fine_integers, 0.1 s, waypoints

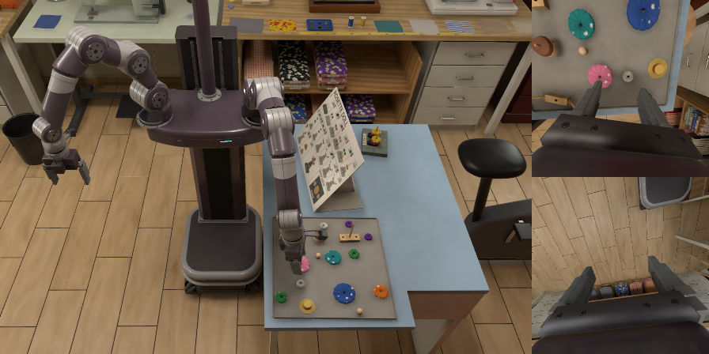R 323 -433 248, 0 0 -100, 0 100 0, 94. L 553 317 111, 5 19 -98, 97 -22 1, 63. Base. Camera 1305 183 1374, -66 2 -75, 1 100 1
32295,-43257,24785,0,-31403,-3,9400,55332,31683,11147,-23585,-18796,-2360,6331,0,0,0

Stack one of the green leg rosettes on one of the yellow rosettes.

32304,-43241,24777,-1,-31406,-11,9400,62295,26684,5408,-24720,-17359,-2456,6331,61,6,-3
